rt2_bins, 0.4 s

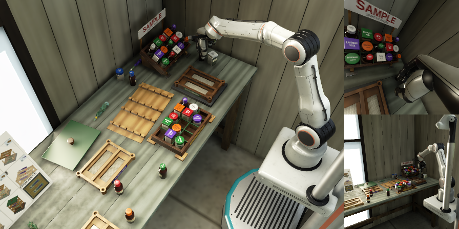R 709 -243 130, 0 0 -100, 66 -76 0, 26, tips 22 43 176, 34 90 178, 9 91 178, -14 57 94, -30 56 84. Base. Camera 104 950 1288, 35 -52 -78, -84 -55 -1

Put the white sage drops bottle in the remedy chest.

0 155 74 124 131 131 157 206 128 128 128 128 128 128 128 128 128 128 128 128 128 128 128 128 128 128
